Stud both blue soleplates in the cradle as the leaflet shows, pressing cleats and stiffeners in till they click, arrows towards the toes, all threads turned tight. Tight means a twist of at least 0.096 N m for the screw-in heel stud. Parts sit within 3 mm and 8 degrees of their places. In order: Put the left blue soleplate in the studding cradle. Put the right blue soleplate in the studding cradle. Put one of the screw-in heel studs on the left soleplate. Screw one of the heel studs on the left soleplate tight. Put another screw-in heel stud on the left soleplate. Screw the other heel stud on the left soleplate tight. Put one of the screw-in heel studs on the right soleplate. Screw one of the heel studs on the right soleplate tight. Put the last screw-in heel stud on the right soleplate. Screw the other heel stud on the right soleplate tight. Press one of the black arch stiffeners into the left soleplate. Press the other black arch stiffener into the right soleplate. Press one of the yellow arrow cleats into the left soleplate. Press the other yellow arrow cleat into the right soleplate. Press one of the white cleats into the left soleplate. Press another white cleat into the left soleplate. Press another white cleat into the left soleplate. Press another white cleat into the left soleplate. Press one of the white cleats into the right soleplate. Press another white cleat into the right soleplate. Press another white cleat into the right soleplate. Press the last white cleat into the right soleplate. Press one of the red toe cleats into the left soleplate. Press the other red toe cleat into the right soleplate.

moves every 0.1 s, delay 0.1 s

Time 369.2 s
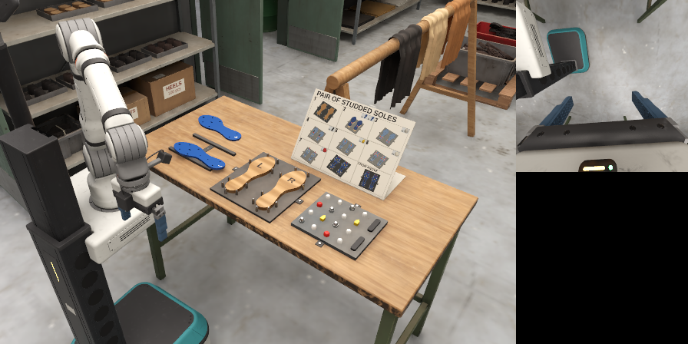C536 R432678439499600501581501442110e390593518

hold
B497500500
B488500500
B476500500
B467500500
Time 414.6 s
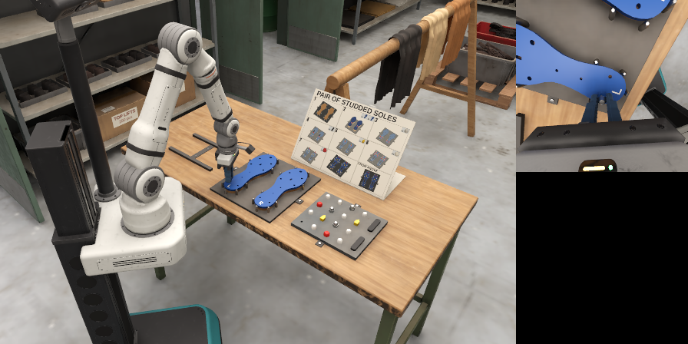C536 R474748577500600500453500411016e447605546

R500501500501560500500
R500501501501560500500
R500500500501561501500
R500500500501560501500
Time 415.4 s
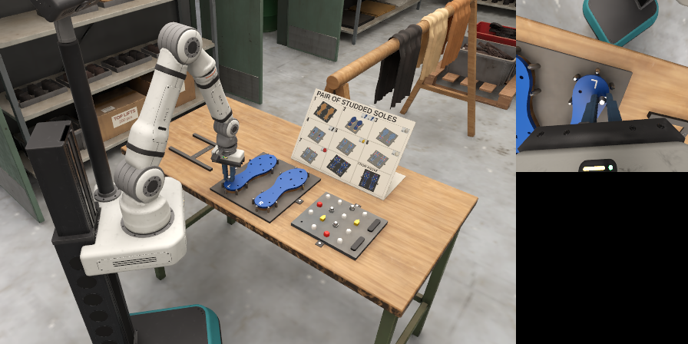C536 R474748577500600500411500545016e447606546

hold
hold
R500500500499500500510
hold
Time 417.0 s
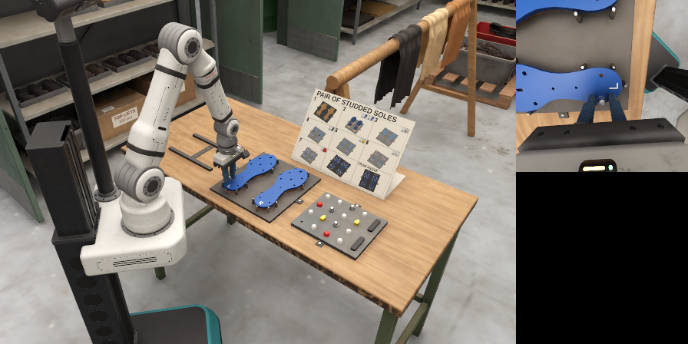C536 R474748577500600500457501410026e447606546

R500499500499438500500
R500500500500437500500
R500500500500437500500
R500500500500437499500
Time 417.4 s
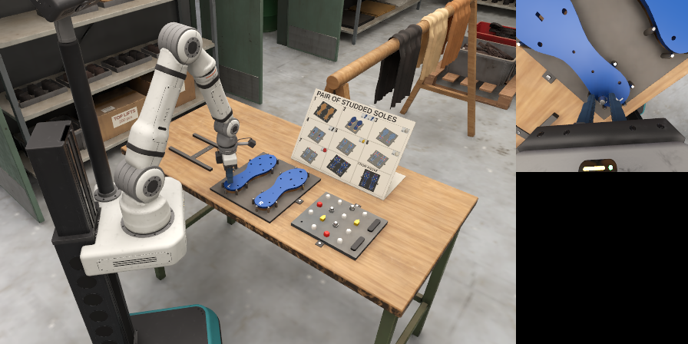C536 R474748577500600500541500409026e447606546

R500500500500437499500
R499500500500437499500
R500500499499437500500
R500499500499437500500
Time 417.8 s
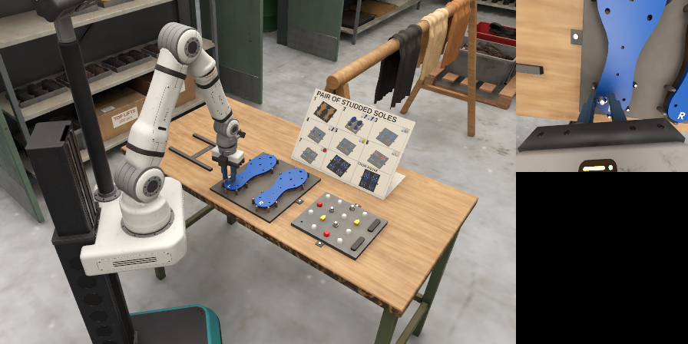C536 R474748577500600500596500473026e447606546

R500499500499437499500
R500500500500437499500
R500500500500437500500
R500500500500438500500
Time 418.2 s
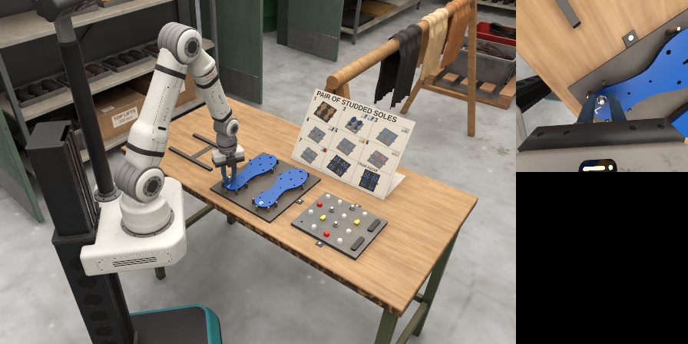C536 R474748577500600500588500547026e447605546

R500500500500438499500
R500500500500437499500
R500500500500441500475
R500500500500461500500
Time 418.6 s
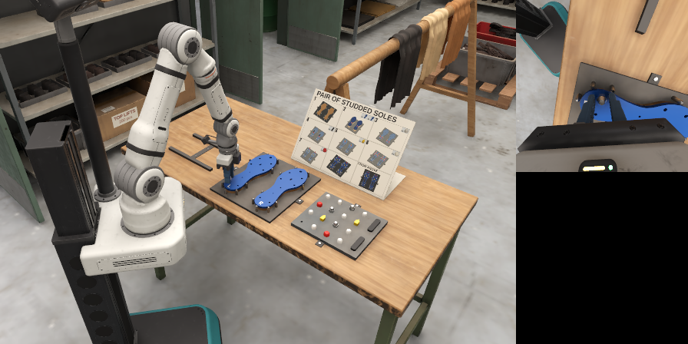C536 R474748577500600500512500599026e447606546

hold
R500499500500497500500
hold
hold
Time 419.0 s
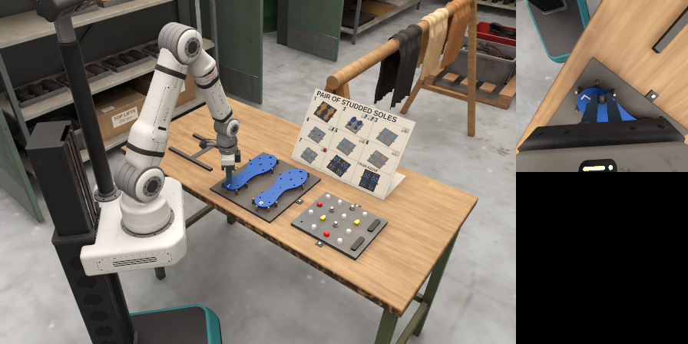C536 R474748577500600500497500600016e447606546

R500500500500504500500
R500500500500524500500
R500500500500547500500
R500499500500560500500
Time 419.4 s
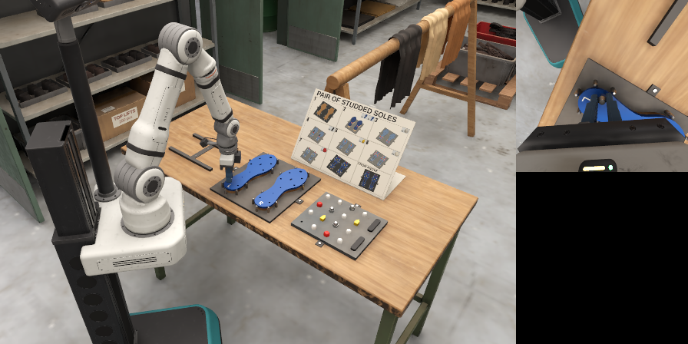C536 R474748577500600500518500598016e447606546

R500500500500563500500
R500500500500563500500
R500500500500563501500
R500499500501563501500
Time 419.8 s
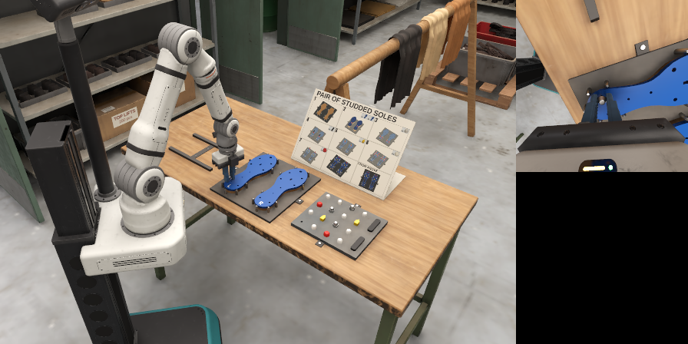C536 R474748577500600500587500550016e447606546

R500500500501563500500
R500500500500563500500
R500500500500563500500
R500500500501563501500
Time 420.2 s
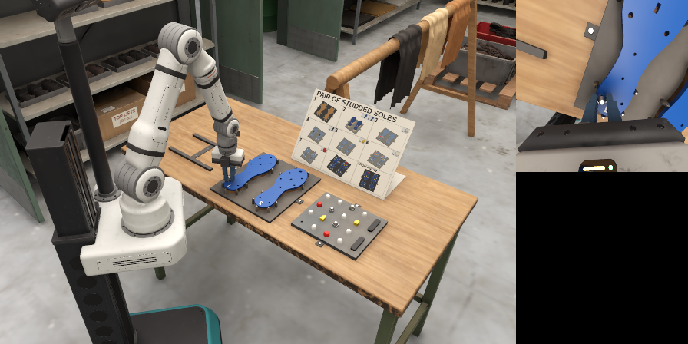C536 R474748577500600499594500466016e447606546

R500500500501563500500
R500500500501563500500
R500500500501563500500
R500500500501563501500
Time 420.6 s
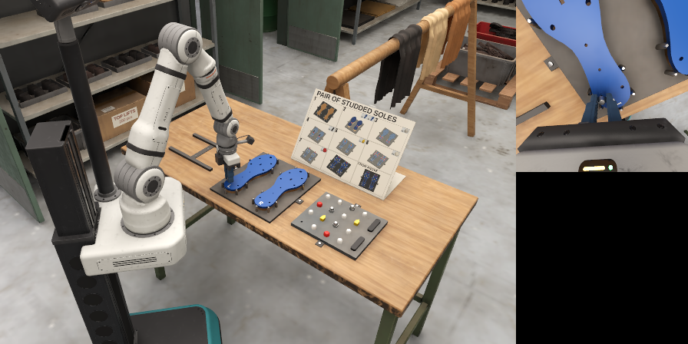C536 R474749577500600500524500403016e447606546

R500500500501563501500
R500500500501563500500
R500500500500563500500
R500500500501563500500
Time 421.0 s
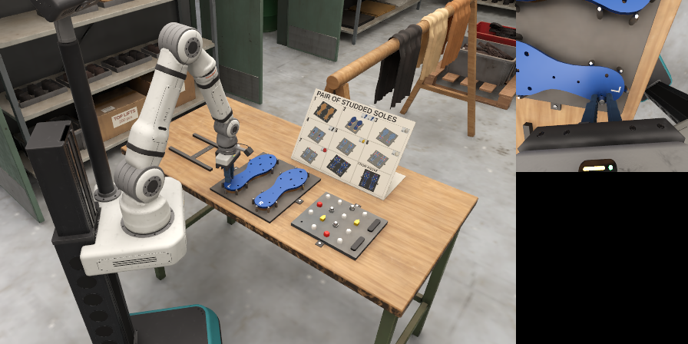C536 R474749577500600499441499420016e447606546

R500500500501563500500
R500500500501563500500
R500500500500563500500
R500500500500563500500
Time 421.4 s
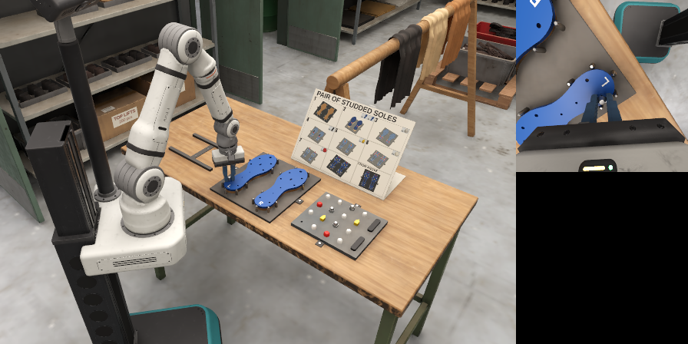C536 R474749577500600500401500483016e447606546

R500500500501559500510
R500500500501538500500
R500500500500516500500
hold
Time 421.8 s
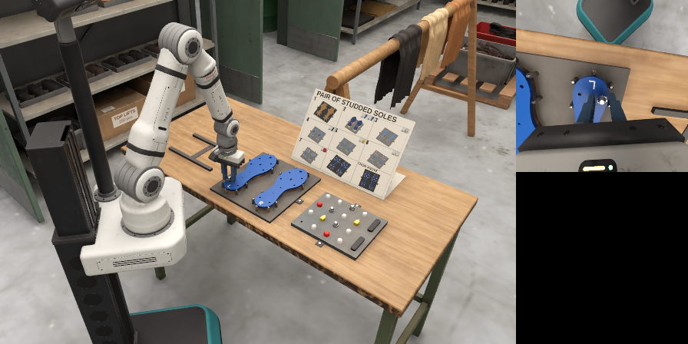C536 R474749577500600500412500548026e447606546

R500500500500496500500
R500499500500475500500
R500499500500453500500
R500500500500440499500
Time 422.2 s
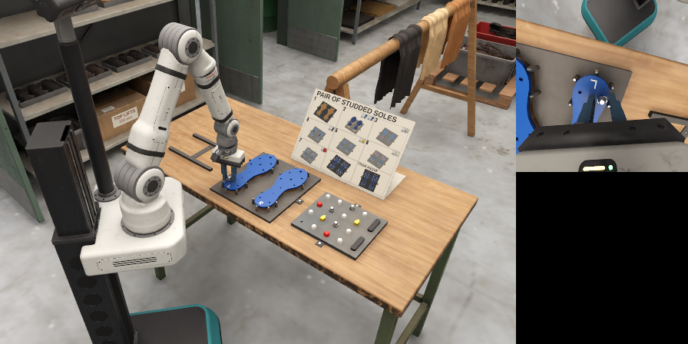C536 R474749577500600500404500529026e447606546

R500500500500438499500
R500500500500437500500
R500500500500437500500
R500500500500437500500
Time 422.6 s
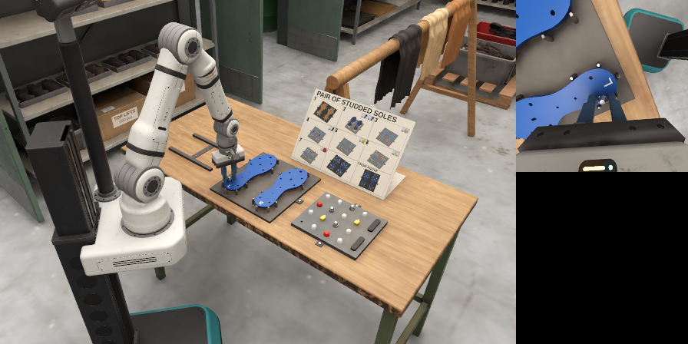C536 R474749577500600500416500446026e447606546

R500500500499437500500
R500499500499437499500
R500500500500437499500
R499500500500437500500
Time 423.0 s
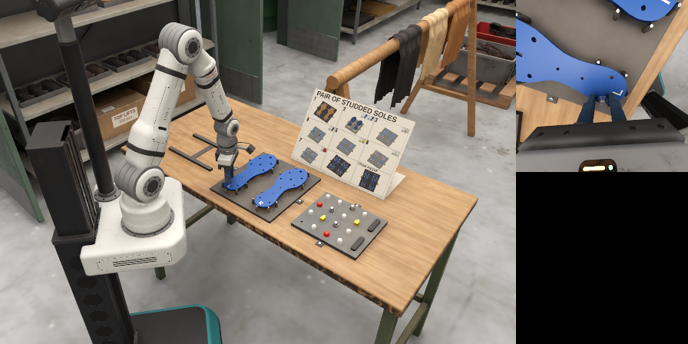C536 R474749577500600500499500400026e447606546

R500500500499437500500
R500500500499437500500
R500500500500437500500
R500500499500437500500
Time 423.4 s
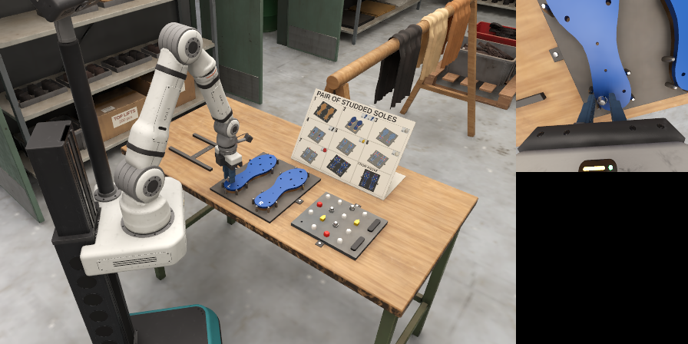C536 R474749577500600500568500427026e447606547

R500500500500437499500
R500499500500437499500
R500499500500437499500
R500500500499438500500
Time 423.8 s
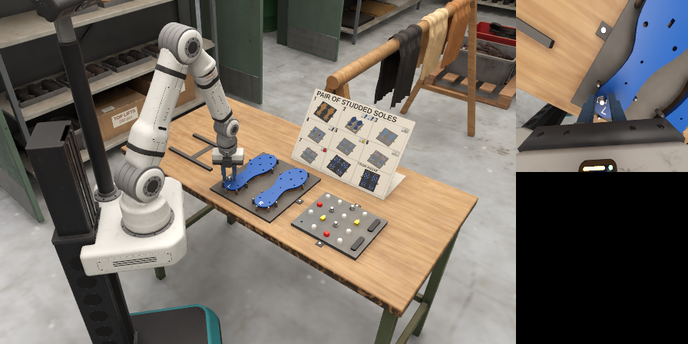C536 R474749577500600500600500505026e447606546

R500500500499437500500
R500500500500437500500
R500500500500437499500
R500500500500437499500
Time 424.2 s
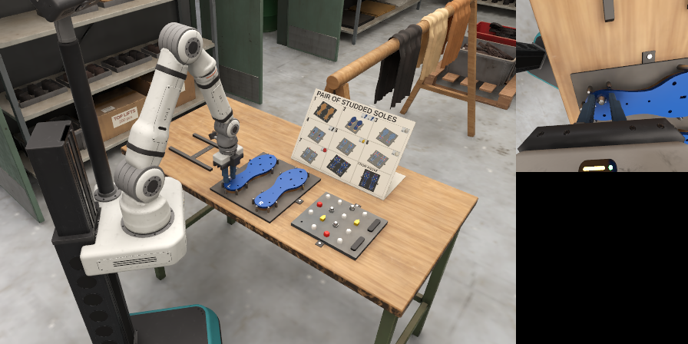C536 R474749577500600500551500586026e447606546

R500500500500441499475
R500500499500462500500
R500499499500484500500
hold
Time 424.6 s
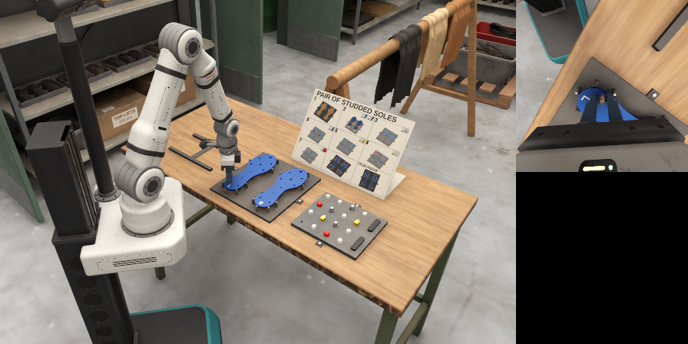C536 R474749577500600500498500600017e447606546

hold
hold
R500499500500525500500
R500499501500549500500
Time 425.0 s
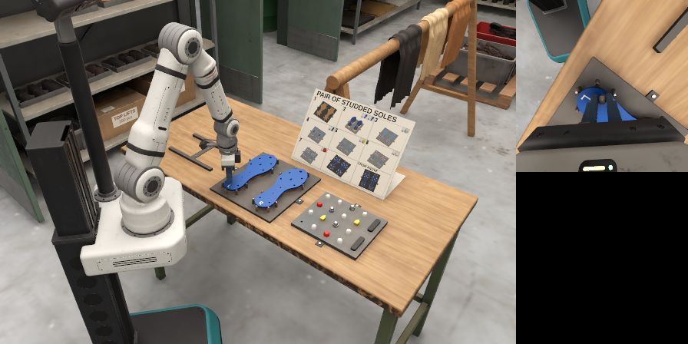C536 R474749577500600500508500600016e447606546

R500499501500562500500
R500499500501562500500
R500499500501563500500
R500500500501563500500
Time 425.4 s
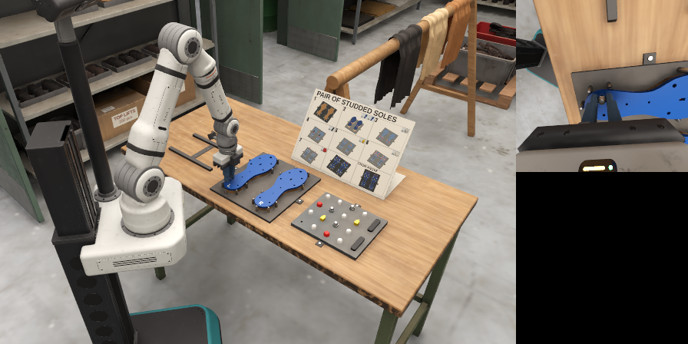C536 R474748577500600500581500559016e447606546

R500500500500563500500
R500500500500563500500
R500499500501563500500
R500499500501563500500
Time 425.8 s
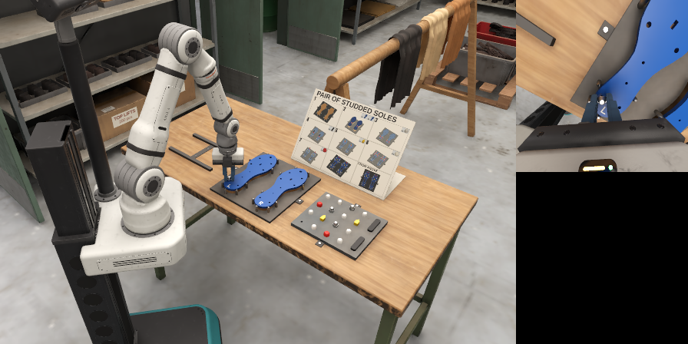C536 R474749577500600500597500476016e447606547

R500499500501563500500
R500499500501563500500
R500500500501563500500
R500500500500563500500
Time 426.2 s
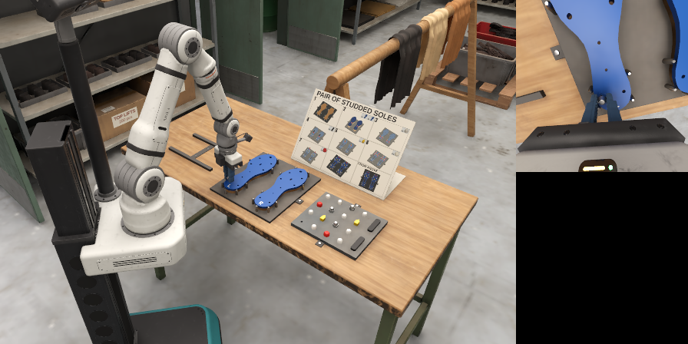C536 R474749577500600500544500410016e447606546

R500500500500563500500
R500499500501563500500
R500499500501563500500
R500499500501563500500
